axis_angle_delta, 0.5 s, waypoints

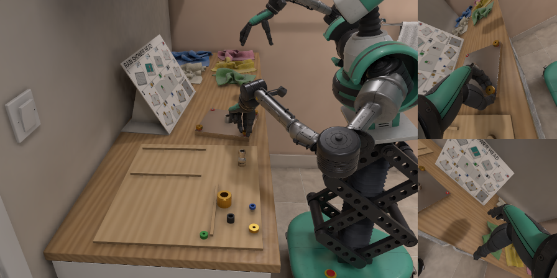R 400 -328 238, 0 0 -100, 100 0 0, 96, tips 15 -12 123, 21 106 124, 4 106 125, -13 107 122, -28 104 102. L 441 79 35, 0 0 -100, -33 94 0, 21, tips 18 -29 124, 23 -67 124, 5 -63 123, -10 -41 56, -22 -41 51. Base. Camera 446 1185 625, 10 -87 -49, -100 -10 -3

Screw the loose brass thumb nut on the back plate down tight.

right position: -0.1 0.0 0.0
left position: -0.3 -0.1 0.0; rotation: 0.00 0.01 1.00 37.1; gripper: 3.0; thumb: -0.2 0.5 0.0; index: 0.0 -0.3 0.1; middle: 0.1 -0.5 0.1; ring: 0.0 0.1 0.6; little: 0.0 0.1 0.3
base: 0.0 0.0 0.0
